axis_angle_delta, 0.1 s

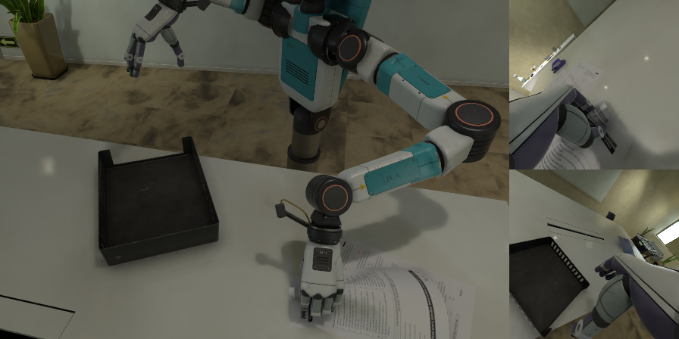R 502 11 300, 0 0 -100, 100 0 0, 93, tips 15 -10 122, 21 103 119, 4 105 123, -13 105 119, -28 101 98. L 452 553 15, -1 -1 -100, -64 -77 1, 13, tips 16 -34 123, 21 -62 123, 4 -62 123, -12 -63 120, -28 -65 108. Camera 770 831 703, -42 -63 -65, -84 54 1

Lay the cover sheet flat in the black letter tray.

right position: 0.1 0.1 0.0
left position: 0.0 0.0 -0.1; rotation: 0.46 0.87 0.18 0.1; gripper: 1.1; thumb: 0.0 -0.2 -0.1; index: 0.0 0.0 0.0; middle: 0.0 -0.1 0.0; ring: 0.0 0.0 0.0; little: 0.0 0.0 0.0
